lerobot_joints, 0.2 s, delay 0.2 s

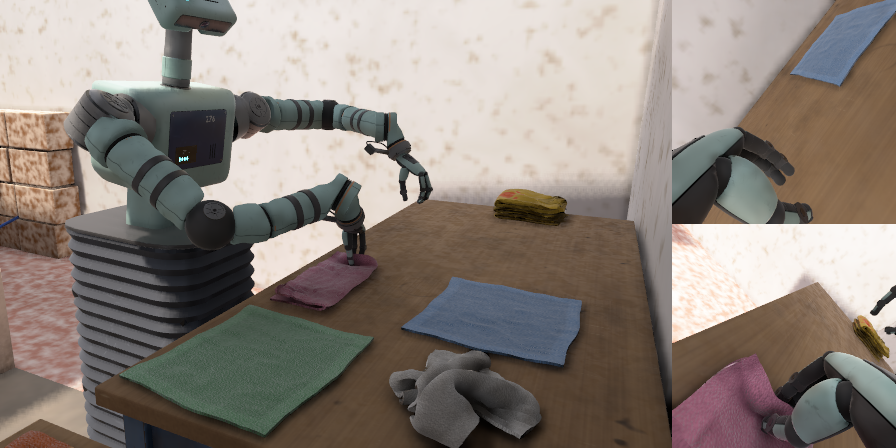R joints 62 11 -52 79 89 -76 -8, 448 130 818, 0 3 -100, -3 100 3, 5, tips 13 29 105, 18 46 106, 3 47 105. L joints 39 87 -32 113 85 -64 52, 507 357 932, 0 0 -100, -99 15 0, 30, tips 12 -18 105, 17 -61 106, 3 -61 105. Torso joints 219. Base. Camera 962 -966 1214, -44 86 -25, 89 46 1
{"right_j1.pos": 62.4, "right_j2.pos": 11.4, "right_j3.pos": -52.3, "right_j4.pos": 78.7, "right_j5.pos": 88.6, "right_j6.pos": -76.4, "right_j7.pos": -7.6, "right_grip.pos": 6, "right_thumb_x.pos": 13.0, "right_thumb_y.pos": 28.9, "right_thumb_z.pos": 104.7, "right_index_x.pos": 18.2, "right_index_y.pos": 45.7, "right_index_z.pos": 105.9, "right_middle_x.pos": 3.2, "right_middle_y.pos": 46.6, "right_middle_z.pos": 105.4, "left_j1.pos": 38.8, "left_j2.pos": 86.9, "left_j3.pos": -31.9, "left_j4.pos": 113.3, "left_j5.pos": 85.3, "left_j6.pos": -64.0, "left_j7.pos": 51.6, "left_grip.pos": 37, "left_thumb_x.pos": 12.4, "left_thumb_y.pos": -18.2, "left_thumb_z.pos": 104.7, "left_index_x.pos": 17.3, "left_index_y.pos": -60.6, "left_index_z.pos": 105.7, "left_middle_x.pos": 3.2, "left_middle_y.pos": -60.6, "left_middle_z.pos": 105.4, "t1.pos": 218.8, "forward.pos": 0.0, "left.pos": 0.0, "turn_left.pos": 0.0}

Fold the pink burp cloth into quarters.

{"right_j1.pos": 63.4, "right_j2.pos": 13.3, "right_j3.pos": -51.8, "right_j4.pos": 81.7, "right_j5.pos": 90.3, "right_j6.pos": -78.1, "right_j7.pos": -5.0, "right_grip.pos": 0, "right_thumb_x.pos": 12.9, "right_thumb_y.pos": 32.4, "right_thumb_z.pos": 103.6, "right_index_x.pos": 17.8, "right_index_y.pos": 42.8, "right_index_z.pos": 104.9, "right_middle_x.pos": 3.3, "right_middle_y.pos": 44.5, "right_middle_z.pos": 104.4, "left_j1.pos": 38.7, "left_j2.pos": 87.0, "left_j3.pos": -31.9, "left_j4.pos": 113.4, "left_j5.pos": 85.3, "left_j6.pos": -63.9, "left_j7.pos": 51.6, "left_grip.pos": 37, "left_thumb_x.pos": 12.5, "left_thumb_y.pos": -18.2, "left_thumb_z.pos": 104.7, "left_index_x.pos": 17.3, "left_index_y.pos": -60.6, "left_index_z.pos": 105.7, "left_middle_x.pos": 3.0, "left_middle_y.pos": -60.9, "left_middle_z.pos": 105.4, "t1.pos": 218.9, "forward.pos": 0.0, "left.pos": 0.0, "turn_left.pos": 0.0}
